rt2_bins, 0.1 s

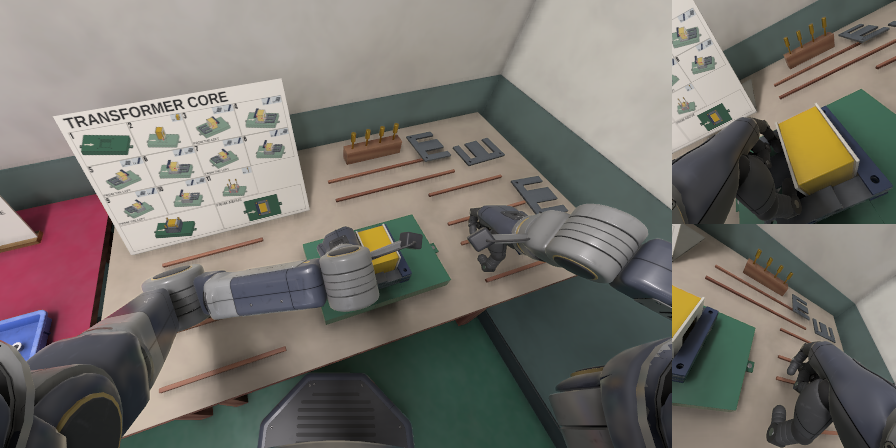R 381 -271 113, 0 0 -100, 100 0 0, 28, tips 16 17 107, 16 76 108, 6 44 74, -10 40 66, -21 40 59. L 381 -42 57, 7 -23 -97, -94 -34 2, 24, tips 17 -20 107, 17 -73 108, 6 -45 63, -10 -43 56, -22 -42 51. Base. Head 0 55. Camera 105 -2 591, 57 0 -82, 0 -100 0

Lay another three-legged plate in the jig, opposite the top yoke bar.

0 128 128 128 128 128 128 183 128 128 128 128 128 128 128 128 128 128 128 128 128 128 128 128 128 128 128 128 128 194 128 134 130 128 122 130 128 128 128 128 128 128 128 128 128 128 128 128 128 128
